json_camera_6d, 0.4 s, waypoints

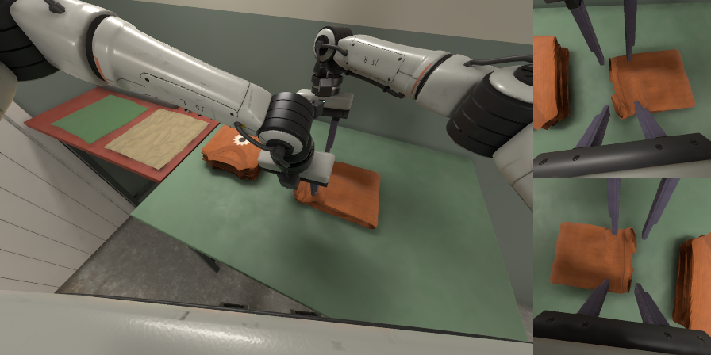R 140 -71 543, 1 79 61, -91 -25 34, 58. L 87 22 470, 24 34 91, 91 25 -34, 57. Base. Head 5 52. Camera 1237, 0 -62 -79
{"right": {"position": [0.140, -0.071, 0.543], "rotation": [-0.418, 0.557, -0.718, -0.908, -0.249, 0.336], "gripper": 0.058}, "left": {"position": [0.087, 0.022, 0.470], "rotation": [0.341, -0.905, 0.253, 0.909, 0.248, -0.335], "gripper": 0.057}, "base": [0.000, 0.000, 0.000], "head": [0.086, 0.907]}

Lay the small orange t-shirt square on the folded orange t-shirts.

{"right": {"position": [0.141, -0.054, 0.566], "rotation": [-0.413, 0.557, -0.720, -0.910, -0.264, 0.319], "gripper": 0.058}, "left": {"position": [0.089, 0.040, 0.492], "rotation": [0.349, -0.903, 0.251, 0.911, 0.263, -0.318], "gripper": 0.057}, "base": [0.000, 0.000, 0.000], "head": [0.083, 0.908]}
